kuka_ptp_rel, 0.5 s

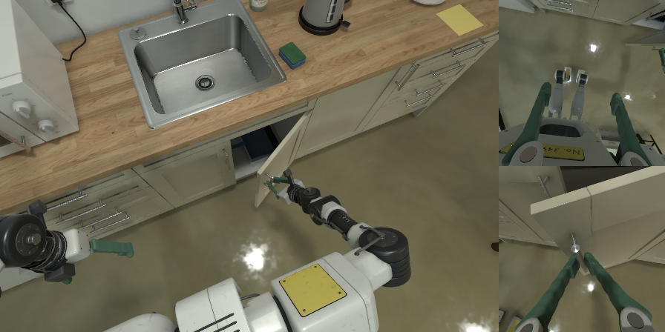R joints 24 85 -39 93 4 8 72, 509 -606 454, 67 24 -71, 33 -94 -1, 11. L joints 170 -5 -82 98 -84 47 -160, 362 -69 928, -8 0 -100, 0 -100 0, 124. Torso joints 286. Camera 202 -369 1571, 34 -15 -93, -40 -92 0

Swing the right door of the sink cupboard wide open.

R: PTP_REL {A1 -10.59, A2 5.73, A3 -8.61, A4 -10.59, A5 20.76, A6 13.25, A7 8.07}
R: GRIP(0.0)
L: PTP_REL {A1 -0.01, A2 -0.02, A3 -0.06, A4 -0.08, A5 0.00, A6 0.01, A7 -0.08}
